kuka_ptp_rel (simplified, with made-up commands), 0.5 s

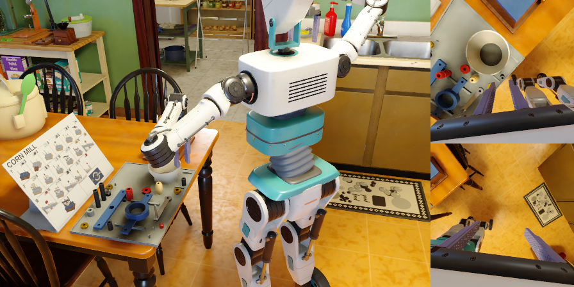R joints -9 128 32 100 -49 100 -152, 364 -355 1215, 0 0 -100, 0 -100 0, 128. L joints -31 66 19 143 67 -98 47, 240 343 879, 0 0 -100, 9 -100 0, 38. Torso joints 391. Base. Camera -1023 916 1732, 76 -43 -49, -51 -86 -3

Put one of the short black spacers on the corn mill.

R: PTP_REL {A1 0.05, A2 -0.03, A3 -0.01, A4 0.03, A5 0.00, A6 0.02, A7 0.01}
L: PTP_REL {A1 -0.50, A2 -0.97, A3 -7.62, A4 -2.85, A5 -7.01, A6 5.31, A7 -1.00}
SET_base({forward -0.4, left 0.0, turn_left 0.00})
